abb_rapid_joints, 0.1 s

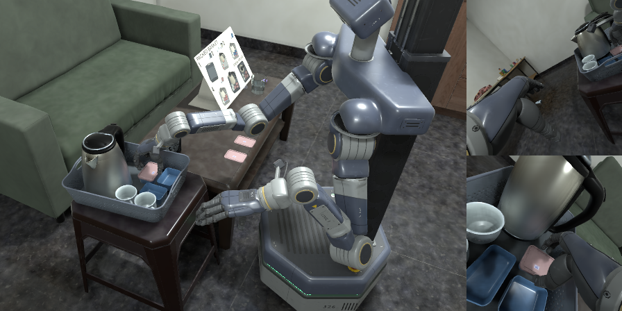R joints -18 57 -16 47 -15 -78 52, 671 -13 551, 0 1 -100, 93 -36 0, 59, tips 15 10 124, 23 85 125, 6 84 125, -10 40 64, -22 40 57. L joints 92 33 -53 130 50 -82 -3, 420 349 700, 41 0 -91, -91 0 -41, 96, tips 15 12 123, 21 -106 124, 4 -106 125, -13 -107 122, -28 -104 102. Torso joints 236. Base. Camera 425 1017 1477, -3 -77 -64, -100 2 3
T_ROB_R: MoveAbsJ [-18.5,57.1,-16.2,46.5,-14.7,-78.2,51.5], vmax, fine, tool0;
T_ROB_R: g_MoveTo 59.0;
T_ROB_R: Set_thumb [15.1,10.3,124.3];
T_ROB_R: Set_index [23.5,84.5,125.3];
T_ROB_R: Set_middle [6.5,84.1,125.2];
T_ROB_R: Set_ring [-10.0,39.7,64.0];
T_ROB_R: Set_little [-21.9,40.1,56.5];
T_ROB_L: MoveAbsJ [92.1,32.9,-53.0,130.3,50.1,-81.5,-3.4], vmax, fine, tool0;
T_ROB_L: g_MoveTo 96.0;
T_ROB_L: Set_thumb [15.0,12.0,123.1];
T_ROB_L: Set_index [21.1,-105.7,124.2];
T_ROB_L: Set_middle [4.0,-106.2,125.3];
T_ROB_L: Set_ring [-12.5,-106.9,121.5];
T_ROB_L: Set_little [-28.1,-104.4,102.2];
Set_torso [235.9];
Set_base [0.0,0.0,0.0];

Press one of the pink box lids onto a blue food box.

T_ROB_R: g_MoveTo 61.6;
T_ROB_R: Set_thumb [15.0,8.7,124.3];
T_ROB_R: Set_index [23.3,84.9,125.4];
T_ROB_R: Set_middle [6.5,84.9,125.1];
T_ROB_R: Set_ring [-9.7,40.4,66.3];
T_ROB_R: Set_little [-21.6,39.6,58.4];
Set_base [0.1,0.2,0.0];
